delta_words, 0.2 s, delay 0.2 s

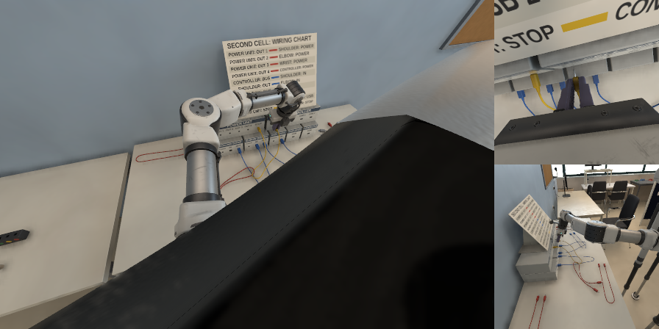R 139 504 637, -10 93 34, 96 0 30, 11. Base. Head -37 51. Camera 633, 0 78 63, 100 0 0

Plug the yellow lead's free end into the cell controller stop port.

R left 3 down 2 away 9 close 11 B500500500
